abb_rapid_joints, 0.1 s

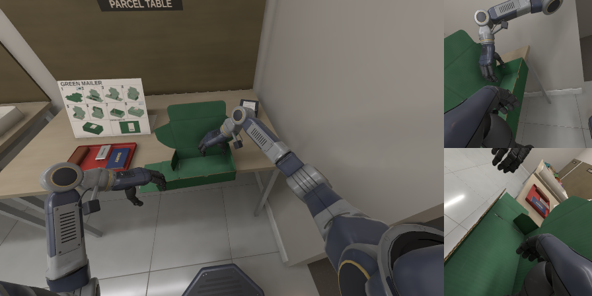R joints 14 59 -50 58 71 -77 -63, 588 -22 902, 11 0 -99, 5 100 1, 74, tips 15 2 124, 21 91 125, 3 91 125, -12 92 122, -27 92 108. L joints 63 27 -46 111 67 -105 -39, 389 203 944, -6 -16 -98, -54 83 -10, 70, tips 15 -5 124, 21 -89 126, 4 -90 125, -12 -90 121, -28 -92 108. Torso joints 588. Base. Head -6 47. Camera 114 -7 1449, 67 -8 -73, -11 -99 0
T_ROB_R: MoveAbsJ [13.8,58.5,-50.2,57.6,71.4,-76.6,-62.7], vmax, fine, tool0;
T_ROB_R: g_MoveTo 74.4;
T_ROB_R: Set_thumb [14.9,1.9,124.1];
T_ROB_R: Set_index [21.0,91.3,125.3];
T_ROB_R: Set_middle [3.5,91.3,125.0];
T_ROB_R: Set_ring [-12.5,92.3,122.1];
T_ROB_R: Set_little [-27.3,92.3,108.0];
T_ROB_L: MoveAbsJ [63.2,27.4,-46.2,111.2,67.4,-105.3,-38.7], vmax, fine, tool0;
T_ROB_L: g_MoveTo 69.5;
T_ROB_L: Set_thumb [15.2,-4.6,124.2];
T_ROB_L: Set_index [21.1,-88.6,125.5];
T_ROB_L: Set_middle [4.0,-89.5,125.2];
T_ROB_L: Set_ring [-12.4,-90.0,121.2];
T_ROB_L: Set_little [-27.9,-91.5,108.4];
Set_torso [588.5];
Set_base [0.0,0.0,0.0];
Set_head [-6.4,47.0];

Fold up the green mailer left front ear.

T_ROB_R: MoveAbsJ [11.7,55.8,-50.3,53.7,70.1,-72.2,-65.4], vmax, fine, tool0;
T_ROB_R: g_MoveTo 74.2;
T_ROB_R: Set_thumb [15.1,2.4,123.8];
T_ROB_R: Set_index [21.0,91.4,125.3];
T_ROB_R: Set_middle [3.5,91.0,125.0];
T_ROB_R: Set_ring [-12.4,92.5,122.1];
T_ROB_R: Set_little [-27.5,92.7,107.8];
T_ROB_L: MoveAbsJ [63.2,27.3,-46.2,111.2,67.4,-105.4,-38.8], vmax, fine, tool0;
T_ROB_L: g_MoveTo 70.5;
T_ROB_L: Set_thumb [15.4,-3.2,124.8];
T_ROB_L: Set_index [21.0,-89.1,125.5];
T_ROB_L: Set_middle [4.0,-90.2,125.4];
T_ROB_L: Set_ring [-12.4,-89.8,121.3];
T_ROB_L: Set_little [-27.1,-91.9,108.0];
Set_base [0.1,-0.1,0.0];
